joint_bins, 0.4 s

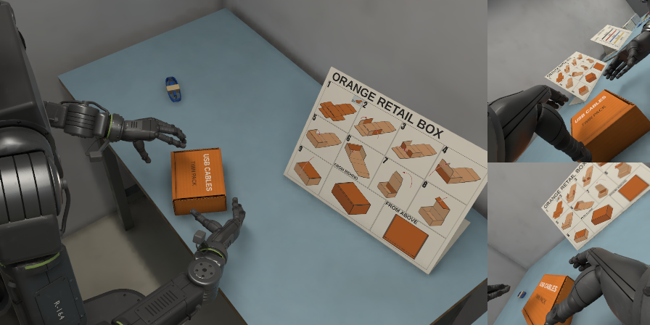R joints -11 25 -21 96 109 -30 -4, 396 -59 894, -1 99 -13, 99 -1 -16, 81, tips 13 -10 103, 18 89 104, 3 90 105, -10 90 102, -24 87 86. L joints -31 33 -25 132 -28 -29 43, 343 119 923, 47 -16 -87, -82 28 -50, 81, tips 12 11 103, 17 -89 104, 3 -90 105, -11 -90 103, -23 -85 87. Torso joints 839. Base. Camera 161 -747 1878, 27 60 -75, 91 -41 0

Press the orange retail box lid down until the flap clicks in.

95 147 140 171 120 152 142 255 128 128 128 128 128 128 128 128 128 128 128 128 128 128 128 124 136 135 136 134 126 130 255 128 128 128 128 128 128 128 128 128 128 128 128 128 128 128 128 128 128 128
